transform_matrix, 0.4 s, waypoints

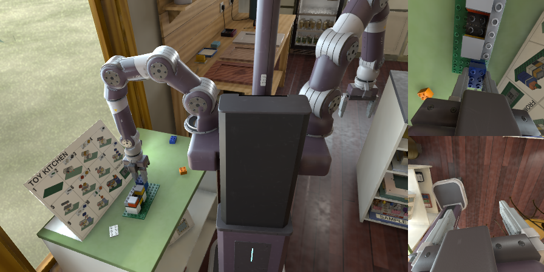R 262 -398 305, 0 0 -100, 0 -100 0, 94. L 68 477 72, 0 -1 -100, 10 100 -1, 30. Base. Camera -762 56 945, 79 13 -60, 12 -99 -5
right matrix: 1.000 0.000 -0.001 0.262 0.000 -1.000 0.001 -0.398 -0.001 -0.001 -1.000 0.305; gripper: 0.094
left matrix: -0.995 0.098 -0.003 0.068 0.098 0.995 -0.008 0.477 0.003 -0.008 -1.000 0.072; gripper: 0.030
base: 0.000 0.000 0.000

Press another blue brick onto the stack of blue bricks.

right matrix: 1.000 0.000 -0.001 0.261 0.000 -1.000 0.001 -0.397 -0.001 -0.001 -1.000 0.305
left matrix: -0.994 0.108 -0.005 0.067 0.108 0.994 -0.004 0.475 0.005 -0.004 -1.000 0.055; gripper: 0.000
